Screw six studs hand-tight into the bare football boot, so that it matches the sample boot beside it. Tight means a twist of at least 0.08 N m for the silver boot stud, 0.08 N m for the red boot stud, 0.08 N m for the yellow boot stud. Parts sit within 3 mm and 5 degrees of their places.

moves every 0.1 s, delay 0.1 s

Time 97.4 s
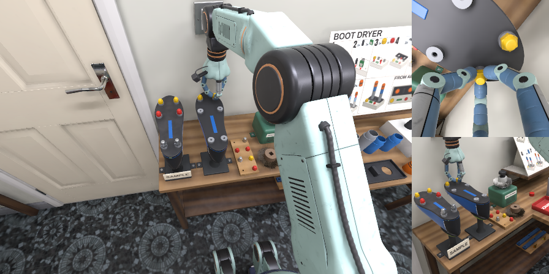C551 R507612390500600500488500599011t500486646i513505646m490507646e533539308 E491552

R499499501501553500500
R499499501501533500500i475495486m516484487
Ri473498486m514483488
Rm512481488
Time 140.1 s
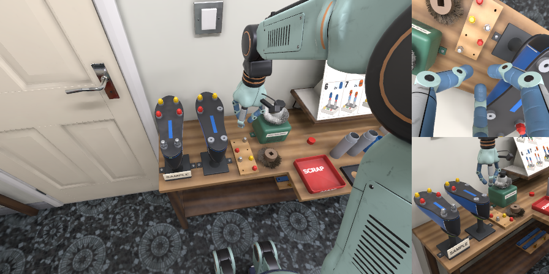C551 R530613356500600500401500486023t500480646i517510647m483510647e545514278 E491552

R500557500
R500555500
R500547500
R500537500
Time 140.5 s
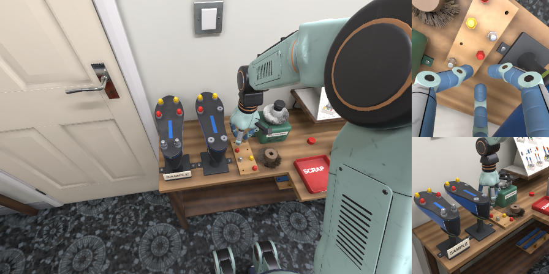C551 R531637356500600500401500483023t500480646i517510647m483510647e544519287 E491552

R500525500
R500516499
R500507500
R500502500
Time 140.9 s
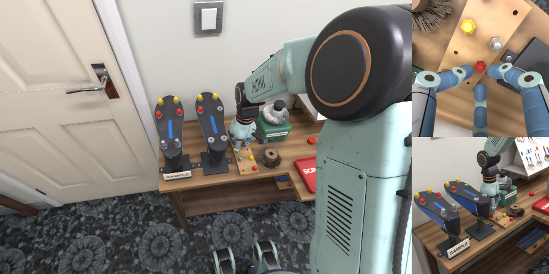C551 R531647356500600500401500483023t500480646i517510647m483510647e543524294 E491552

hold
hold
R500505500
R500510500
R500512501
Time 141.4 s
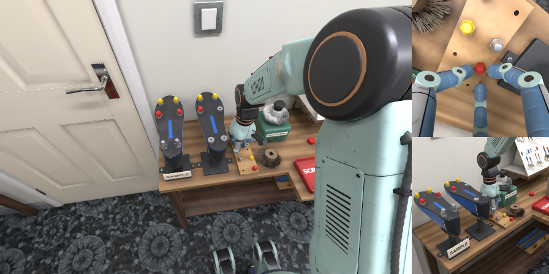C551 R531648356500600500401500483023t500480646i517510647m483510647e542524294 E491552

R500512500
R500511500
R500508500
R500504500
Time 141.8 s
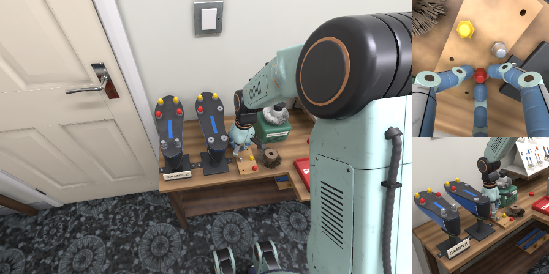C551 R531653356500600500401500483023t500480646i517510647m483510647e542527297 E491552

hold
hold
Rt500505500i496498500m504498500
hold
Rt500505500i496498500
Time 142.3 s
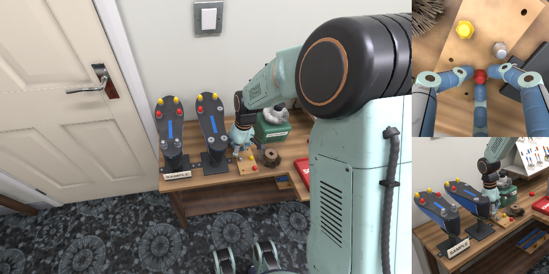C551 R531653356500600500401500483020t500483647i516509647m484509647e542527298 E491552

Rt500505500i496498500m504497500
Rt500505500i496498500m504497500
Rt500502499i497498499m503498499
Rt500506496i492495495m508495495
Rt500510494i487492492m513492492
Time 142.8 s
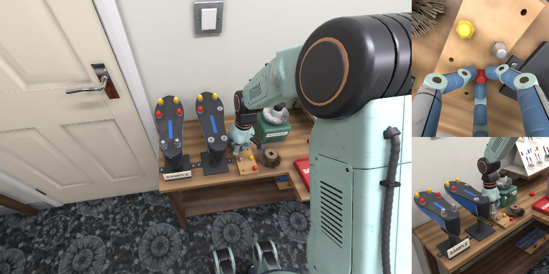C551 R531653356500600500401500483014t500486648i514508647m487508647e542527298 E491552

R500501500i487492492m513492492
R500500500
R500496500
R500490500
R500480500
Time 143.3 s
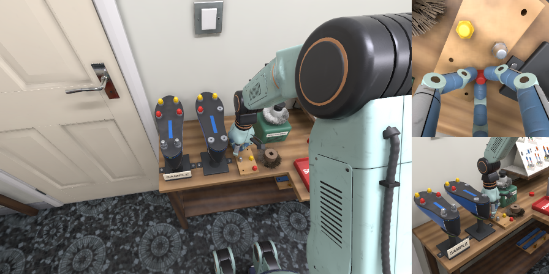C551 R531653356500600500401500483012t500487646i512507646m488507646e542527297 E491552

R500468500
R500457500
R500447500
R501443499
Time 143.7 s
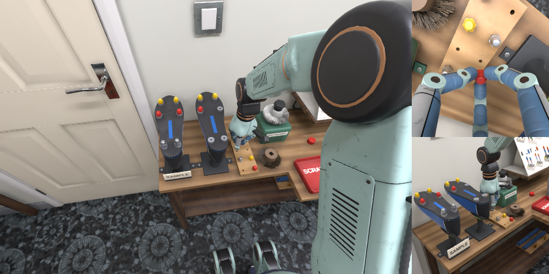C551 R531640356500600501401500483012t500487646i512507646m488507646e543521290 E491552

R501440500
R500441500499499500500
R498442501499497500500
R493449507499485500500
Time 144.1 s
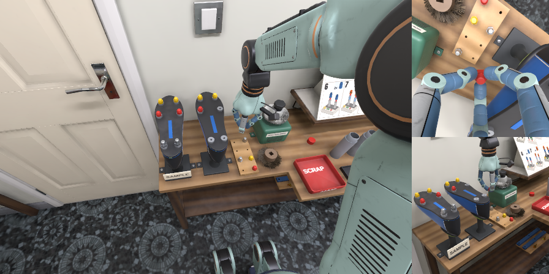C551 R531615356500600501402500483012t500487646i512507646m488507646e545514279 E491552

R485465514499467500500
R479482521499454499500
R476496523499448500500
R475504523500447500500
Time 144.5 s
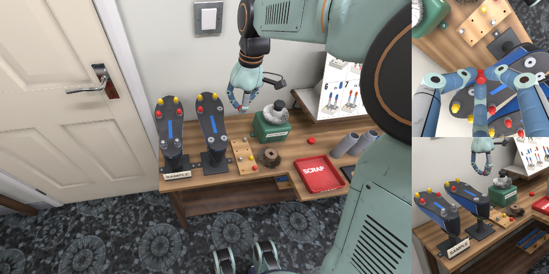C551 R525598361500600500417500444012t500487646i512507646m488507646e544515279 E491552

R476505523500448500500
R477507521500451500500
R481512518500457501500
R487515513500470501500
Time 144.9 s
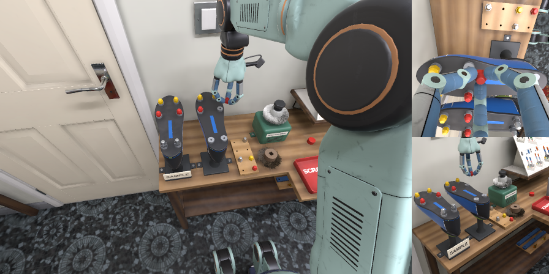C551 R515600371501600500480500402012t500487646i512507646m488507646e539521289 E491552

R494515506500485500500
R498511501501496500500
hold
hold
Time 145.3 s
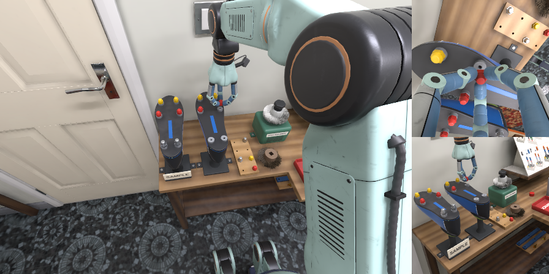C551 R511606374500600500508500400012t500487646i512507646m488507646e537525293 E491552

hold
hold
R500504501
R501508501
R501509501
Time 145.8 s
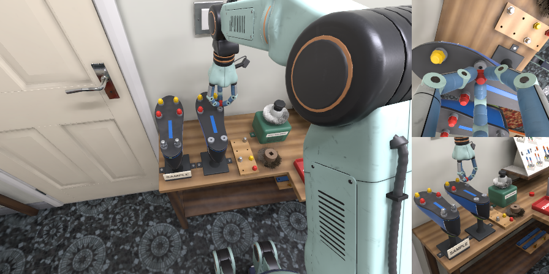C551 R511607374500600500508500400012t500487646i512507646m488507646e537525293 E491552

R500508501
R500506500
R500505500500504500500
R500503500500524500500
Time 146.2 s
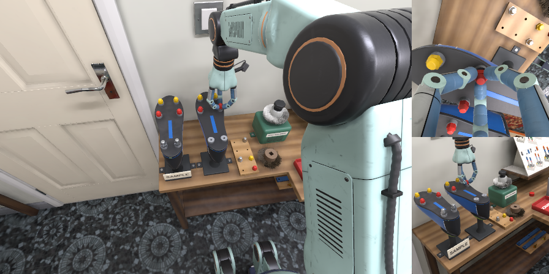C551 R511610374500600500508500400012t500487646i512507646m487507646e537525294 E491552

R500502500500546500500
R500502500500557500500
R500502500500558500500
R500502501500559500500
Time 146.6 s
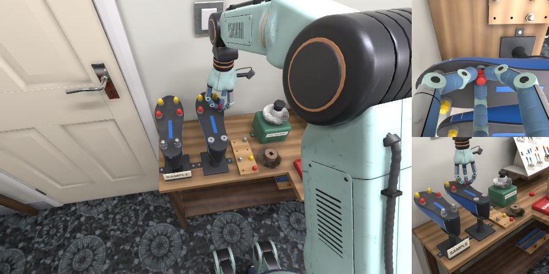C551 R511610374500600500453500412012t500487646i513506646m488507646e537525294 E491552

R500502501500559500500
R500502500501558500500
R500502500501559500500i487495493
R500502501500559500500
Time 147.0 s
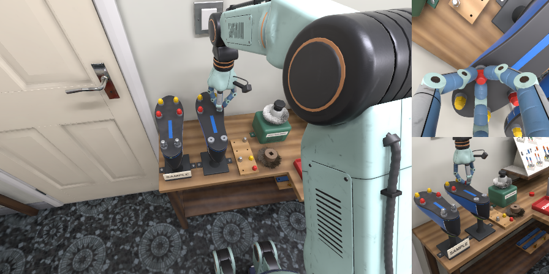C551 R511610374500600500402500479012t500487646i513506646m488508646e537525294 E491552

R500502501500558500500
R500502501500559500500
R500502501500559501500
R500502501501559501500
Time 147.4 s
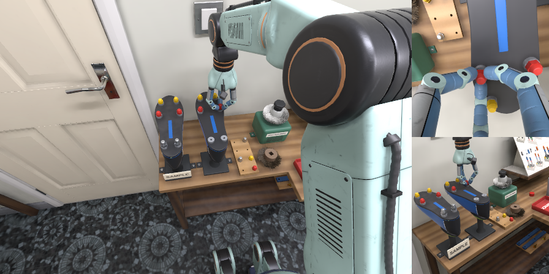C551 R511610374500600500421500561012t500487646i513506646m488508646e537526295 E491552

R500502501501559500500
R500502501500559500500
R500502501500560500500
R500502501500560500500t500510495i487496494m511492494
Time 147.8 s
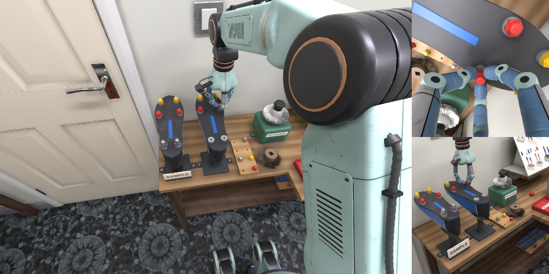C551 R511610374500600500495500600012t500487646i513506646m488507646e537525294 E491552

R500502501501558500500
R501502501501559500500
R501502501500559500500
R501502501500559500500
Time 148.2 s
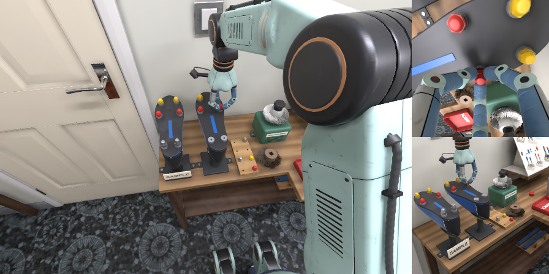C551 R511610374500600500574500568012t500487646i512507646m488507646e537525294 E491552

R501502501501559500500
R501502501501560500500
R501502501500559500500
R501502501500559500500
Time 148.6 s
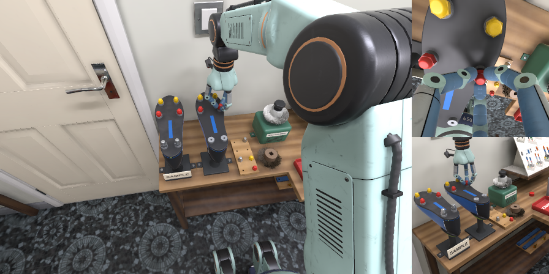C551 R511610375500600500599500486012t500487646i512507646m487507646e537525294 E491552

R501502501500554500500
R501502500500534500500
hold
hold
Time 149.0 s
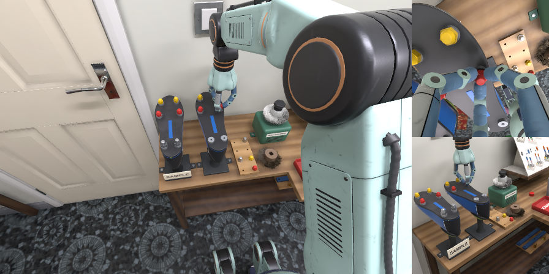C551 R511611375499600500565500424012t500487646i512507646m487507646e537525295 E491552

hold
Rt500505498i494497498m507496497
R500502500500498499500t500501500i499500500m501500500
R500502500500494499500t500498500i502501500m498501500
R501502500500487500500t500496500i503502500m497502500
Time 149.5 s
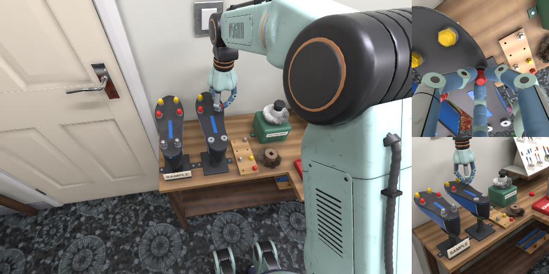C551 R511610375500600500565500424013t500486646i512507646m487507647e537525294 E491552

R501502500500470500500
R500500500500453500500i502501500m498501500
R499499500499444500500
R500499500499443500500
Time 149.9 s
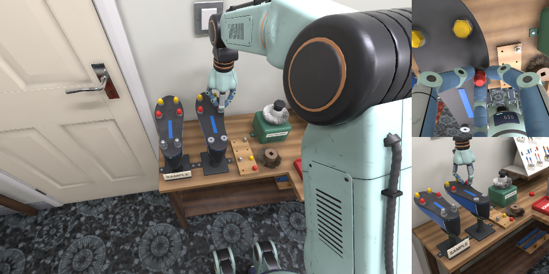C551 R511611374500600500591500458020t500482646i515509646m484509647e537525294 E491552

R500500500500442500500
R500500500500444500500t500499500i501500500m500501500
R500500500499443500500t500498500
R500500501499443500500
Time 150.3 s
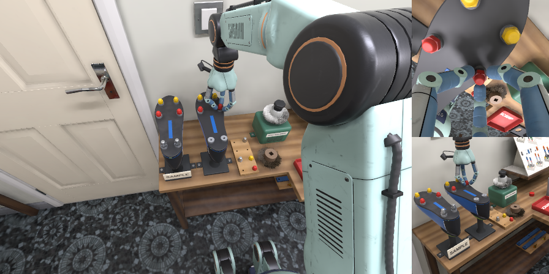C551 R511611374500600500591500541021t500482646i515509646m483509647e537525294 E491552

R500500501500443500500i501501500
R500500500500443500500
R500500499499443500500
R500500500499443500500i501500501
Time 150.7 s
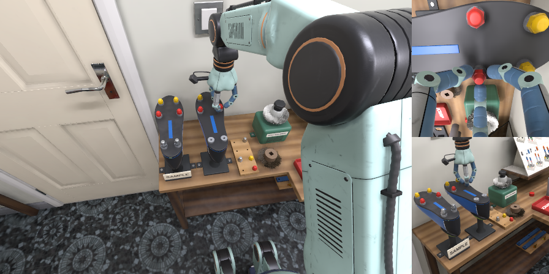C551 R511611375500600500529500596023t500480646i516510646m483510647e537525294 E491552

R500500500500443500500
R500500500500442500500
R500500500500443500500
R500501500499443500500
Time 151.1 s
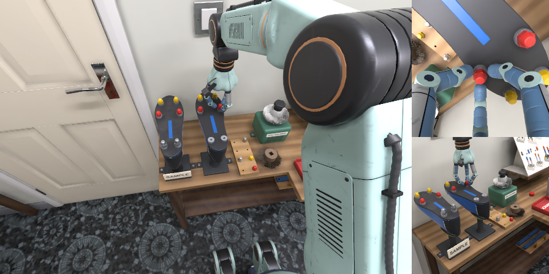C551 R511611375500600500447500585024t500480646i518510647m483510647e537525294 E491552

R500500500499443500500
R500500500500442500500
R500500500500443500500
R500500500500443499500
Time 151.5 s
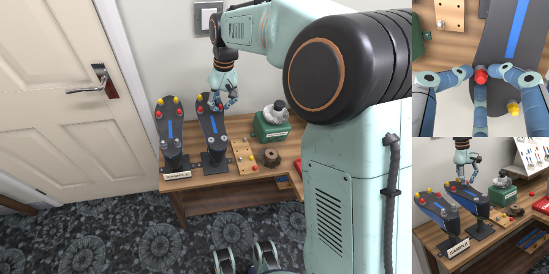C551 R511611374499600500401499515024t500480646i518510647m483510647e537526294 E491552

R500500500500443499500
R500500500500443500500
R500500500499443500500
R500500500499446500500
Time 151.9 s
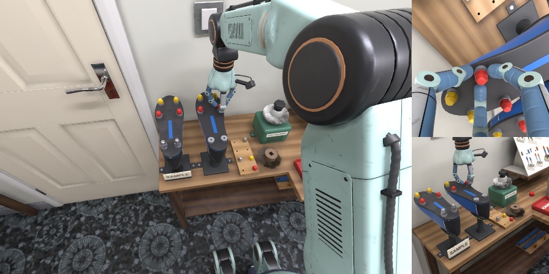C551 R511611375500600500423500436024t500480646i518510647m483510647e537525294 E491552

R500500500500467500500
R500500500500488500500
R500500500500498500500
hold
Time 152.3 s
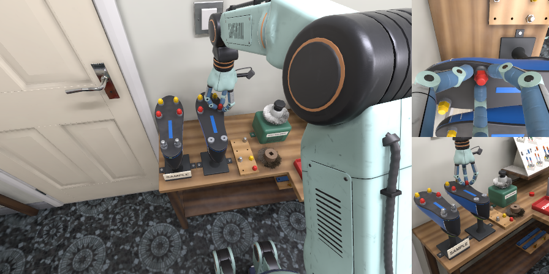C551 R511611375500600500465500406024t500480646i518510647m483510647e537526295 E491552

Rt500504500i495497500m504497500
hold
Rt500504500i495497499m504497500
Rt500504500i494497499m505498499
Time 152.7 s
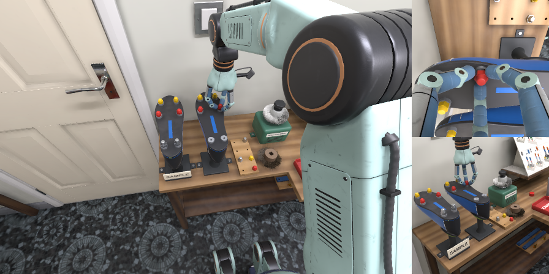C551 R511611375500600500465500406017t500484646i514508647m486508647e537526295 E491552

R500500500500501500500t500504500i499500499m501500499
R500500500500503500500t500504500
R500500500500508500500t500502499i495497498m505497498
R500500500500527500500t500505497i489494495m511494495
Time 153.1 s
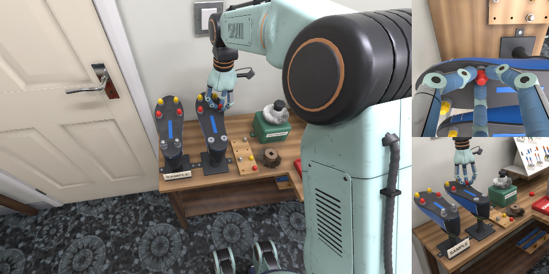C551 R511611375500600500462500408015t500486647i514508647m486508647e537526294 E491552

R500500500501546500500t500509495i484491492m515491492
R500500500501556500500t500510495i484492491m515491492
R500500500500558500500
R500500500500558500500i484493491
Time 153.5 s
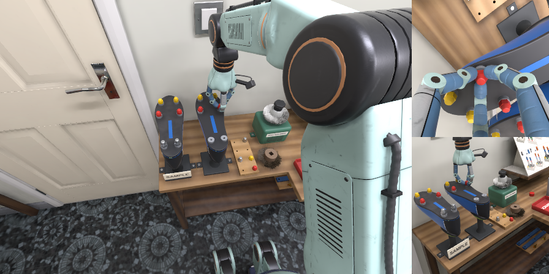C551 R511611374500600500412500452012t500487646i513506647m488507646e537525294 E491552

R500500500501557500500m513492492
R500500500501558500500
R500500501500559500500
R500500501500557500500
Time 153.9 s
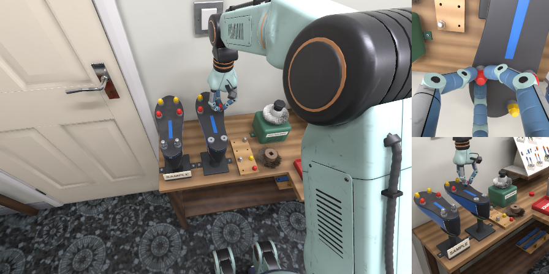C551 R511611374500600500407500536012t500487646i513506647m488507646e537525294 E491552

R500500501501558500500
R500500501501557500500t500510495i484495492
R500500501501558501500
R500500501501559501500
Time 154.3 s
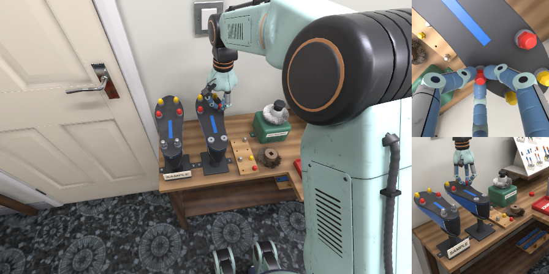C551 R511611374500600500467500594012t500486646i513506647m488506646e537526295 E491552

R500500501500557500500
R500500501500557500500
R500500501501558500500
R501500501501558500500
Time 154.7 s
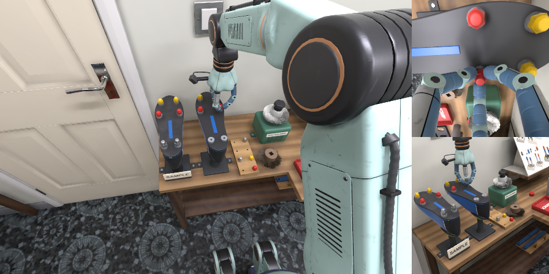C551 R511611374500600500550500586012t500486646i512506647m487506646e537526295 E491552

R501500501500557500500
R501500501500558500500
R501500501501557500500
R501500501501557500500
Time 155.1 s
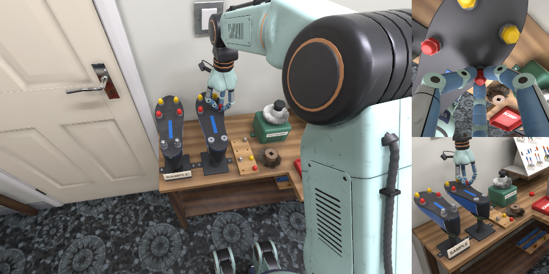C551 R511611374500600500598500518012t500486646i512506646m487506646e537526295 E491552

R501500501501558500500
R501500501500559500500
R500500500500554500500
R500500500500534500500
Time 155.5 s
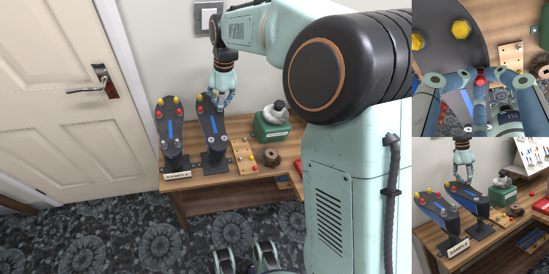C551 R511611375499600500578500437012t500487646i511507646m487506647e537526295 E491552

hold
Rt500510495i487493493m515494493
hold
Rt500508496i490494495m511495495
Rt500503499i496498498m504498498
R501500500500498499500t500499500i501501500m499500500
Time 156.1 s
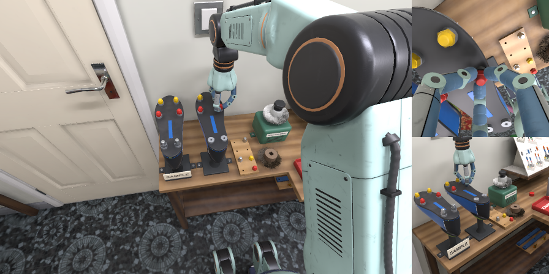C551 R511611374500600500564500423012t500487646i512507647m487506647e537526295 E491552

R501500500500494500500t500497500i502502500m497501500
R500500500500487500500t500495500i504502500m496502500
R500500500500470500500
R500500500500452500500t500498500i503502500m498502500
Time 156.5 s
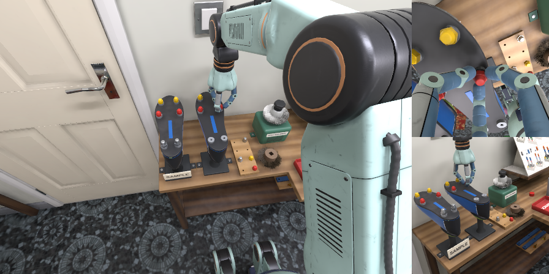C551 R511611374500600500571500430018t500484646i514509647m484507647e537526294 E491552

R500500500500444500500t500499500i502501500m500502500
R500500500500443500500
R500500500499443500500t500499500
R500500500499443500500
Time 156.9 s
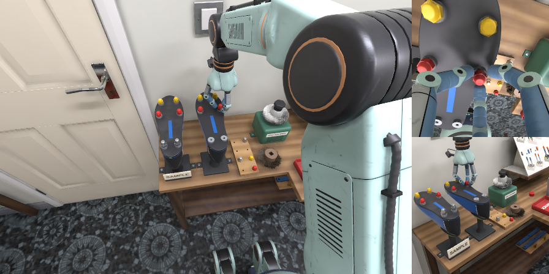C551 R511611374500600500600500500023t500481646i517510647m482509647e537525294 E491552

R500500500500443500500
R500500500500444500500
R500500500500442500500
R500500500499443500500
